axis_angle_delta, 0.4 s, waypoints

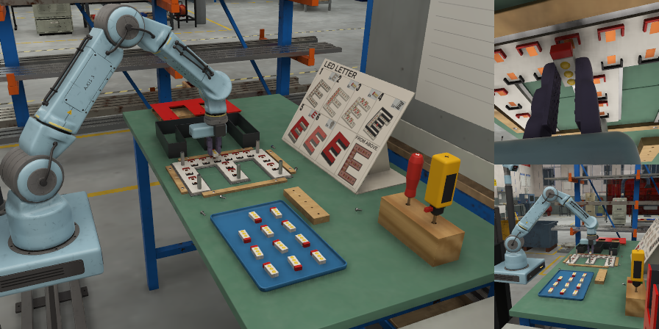R 566 136 39, 0 0 -100, 100 0 0, 14. Base. Camera 124 -1144 622, 35 83 -42, 92 -39 1

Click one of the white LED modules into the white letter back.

position: 0.2 -0.4 -0.4; gripper: 0.0
base: 0.0 0.0 0.0
